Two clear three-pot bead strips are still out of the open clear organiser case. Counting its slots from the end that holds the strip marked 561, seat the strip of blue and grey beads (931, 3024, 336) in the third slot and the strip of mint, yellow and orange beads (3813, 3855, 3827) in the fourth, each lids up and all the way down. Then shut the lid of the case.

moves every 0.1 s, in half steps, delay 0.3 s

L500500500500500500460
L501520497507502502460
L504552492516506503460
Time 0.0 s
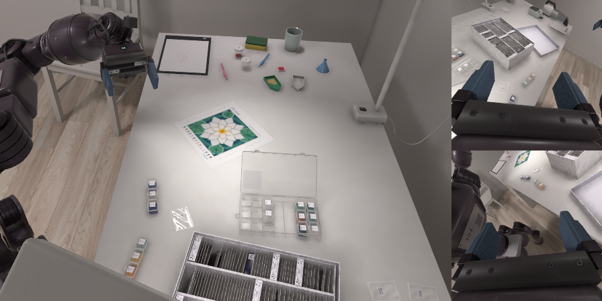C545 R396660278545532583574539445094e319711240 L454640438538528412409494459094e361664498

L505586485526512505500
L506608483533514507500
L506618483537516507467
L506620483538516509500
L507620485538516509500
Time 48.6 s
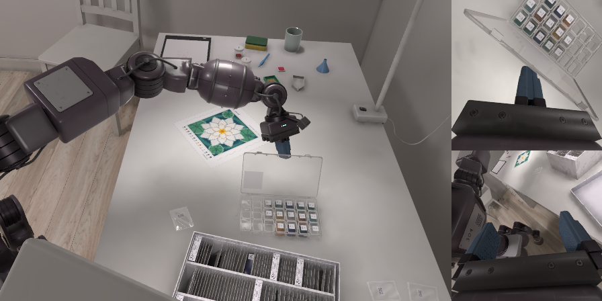C545 R396660278545532583574539445094e319711240 L553703445526582449411500454000e455652469

L495528414
L497540418
L496554427
L496562433
L496560439
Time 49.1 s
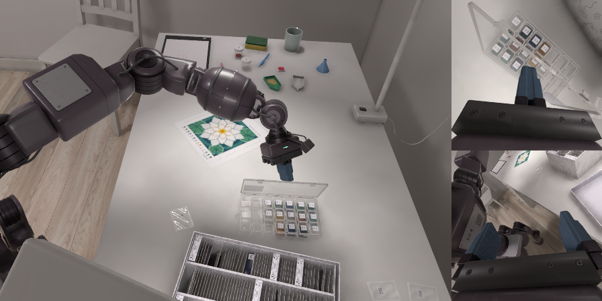C545 R396660278545532583574539445094e319711240 L552703422526582449411500454000e457648466

L497550441
L498536449e525476454
L499524458e523470453
L498518473e519472459
L500518487e513478467
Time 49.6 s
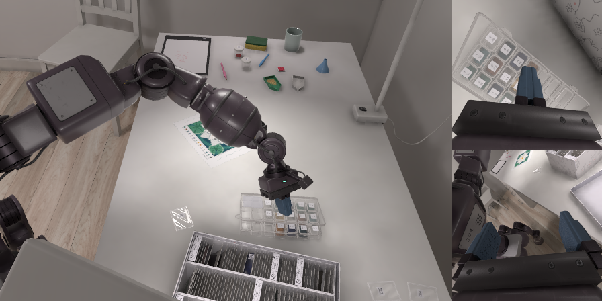C545 R396660278545532583574539445094e319711240 L551717404526582449411500454000e464646457

L499518498e511482468
L500518500e513480465
L501522502502500499500e511484466
L501526502e510492470
L501526502e506500481
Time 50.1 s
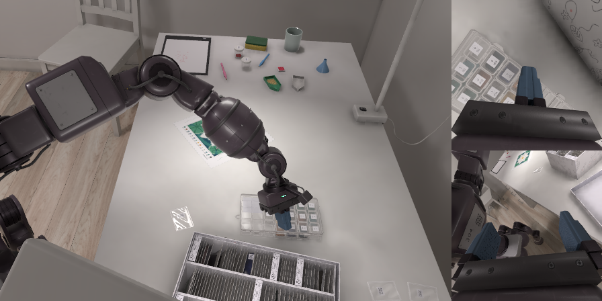C545 R395659278545532583574539445094e319711240 L551721398526582449411500454000e468640447

Le504502492
hold
hold
hold
hold
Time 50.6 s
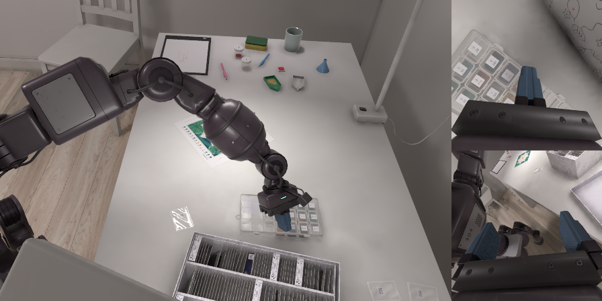C545 R395660278545532583574538445094e318711240 L551723398526582449411500454000e470637441

L499522503
hold
hold
hold
hold
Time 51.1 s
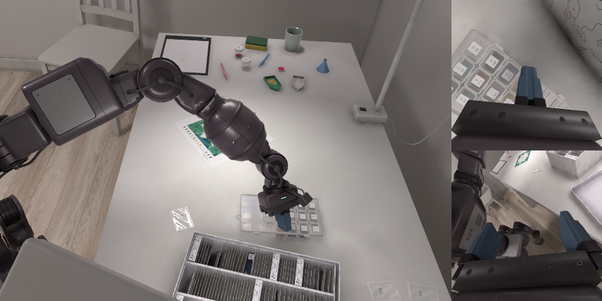C545 R395660278545532584574539445094e319711240 L551723398526582449411500454000e470637440

hold
hold
hold
L499508503500500500540
L498496501498500501540e484524549
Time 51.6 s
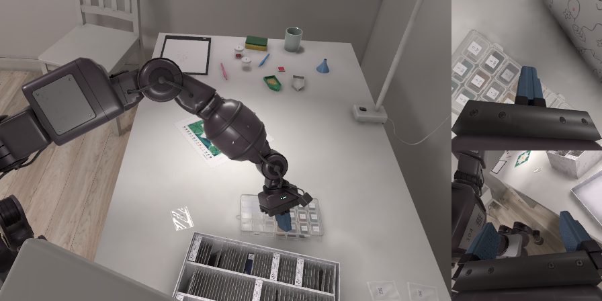C545 R395660278545532583574539445094e319711240 L551723398526582449411500454000e470637441

L496482500498500501540e475542571
L490462502497500499540e466544575
L488448502499500498540e471530560
L479448508500500500540e465526560
L462446512498502501540e455536573
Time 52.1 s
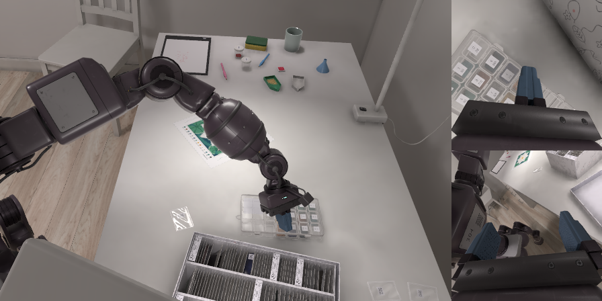C545 R396660278545532583574539445094e319711240 L551722398525582449411499454000e468642448

L443444524498500501540e443536581
L432440530500500500540e439524576
L433444527500500500526e443514564
L446456520
L463468514
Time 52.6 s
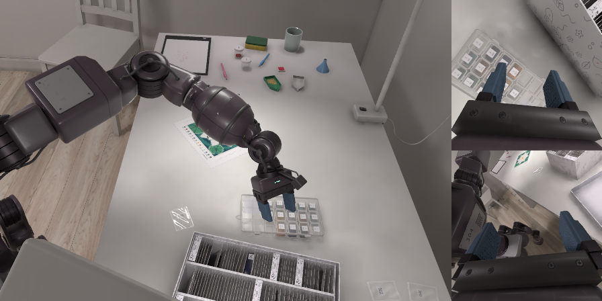C545 R396659278545532583574538445094e319710240 L544708401526582449411500454068e458650466

L481488505
L494500500
hold
hold
hold
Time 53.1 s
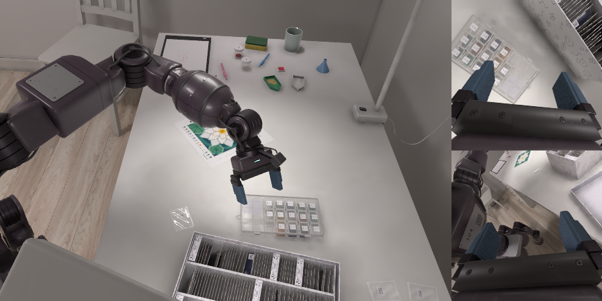C545 R396659278545532583574538445094e319710240 L532697406527582449411500454094e447652477

hold
hold
L499504498
L501504497
hold
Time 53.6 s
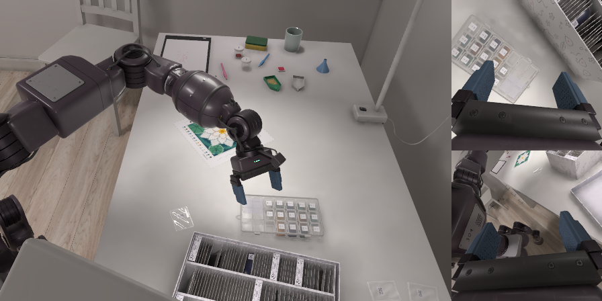C545 R396659278545532583574539445094e319710240 L532697406527582449411500454094e447652477

hold
hold
hold
hold
hold
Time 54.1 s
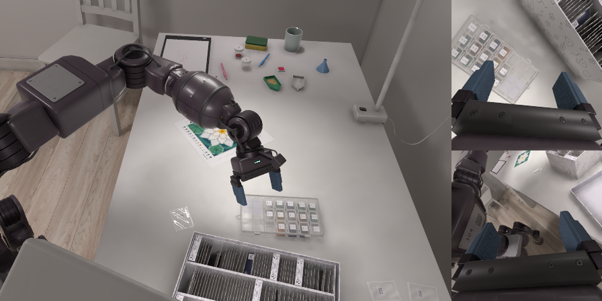C545 R396659278545532583574539445094e319710240 L532698406527582449411500454094e447652477

hold
hold
hold
hold
hold
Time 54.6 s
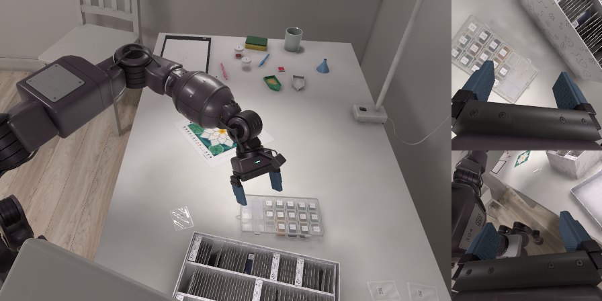C545 R396659278545532583574539445094e319711240 L532698406527582449411500454094e447652477

hold
hold
hold
hold
hold
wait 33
done
